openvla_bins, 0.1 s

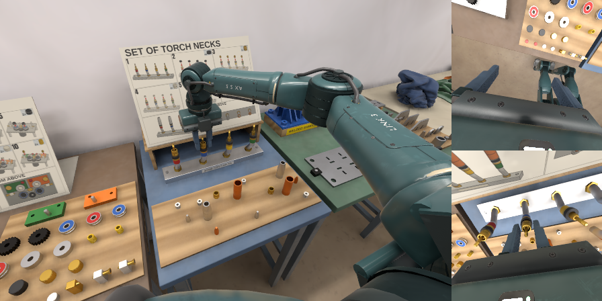R -70 -20 624, 0 76 66, 92 -25 29, 27. L -448 172 186, 0 76 65, 91 -27 31, 110. Base. Head -24 41. Camera 1318, 0 -76 -65

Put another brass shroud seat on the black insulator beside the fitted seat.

128 128 128 128 128 128 70 128 128 128 128 128 128 255 128 128 128 128 128
